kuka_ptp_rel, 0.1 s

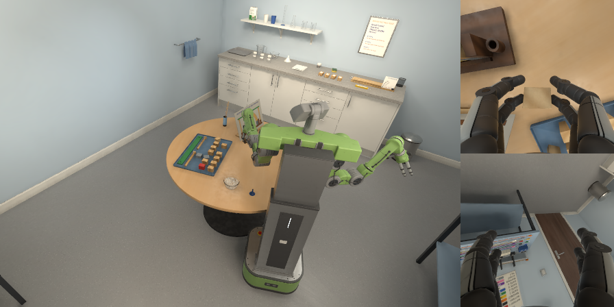R joints 70 8 67 77 129 137 68, 267 -712 343, 24 -66 -71, 94 -3 34, 126, tips 18 -74 147, 18 74 147, -18 74 147, -18 -74 147. L joints 20 26 60 21 66 -146 12, 588 343 127, -3 -14 -99, -87 49 -4, 39, tips 18 28 147, 18 -28 147, -18 -28 147, -18 29 147. Torso joints 609. Base. Camera -1183 252 1332, 79 11 -61, 18 -98 6

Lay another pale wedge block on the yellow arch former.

L: PTP_REL {A1 -0.87, A2 -0.55, A3 -0.16, A4 1.51, A5 -0.78, A6 -0.61, A7 -2.92}
L: GRIP(39.8)
